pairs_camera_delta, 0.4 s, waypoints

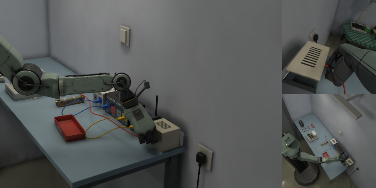R 33 184 1504, 15 75 64, 45 52 -72, 0, tips 20 44 129, 25 66 132, 8 54 76, -14 52 67. Base. Camera 747, 4 -93 -36

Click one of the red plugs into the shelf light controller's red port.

position x=-1 y=-2 z=+0 rotation rx=+0.0 ry=-0.1 rz=-0.1 grip=+2 thumb thumb_x=+0 thumb_y=-5 thumb_z=+0 index index_x=-1 index_y=+5 index_z=+0 middle middle_x=+0 middle_y=+1 middle_z=-1 ring ring_x=+0 ring_y=+0 ring_z=+0 | base forward=+0 left=+0 turn_left=-0.1
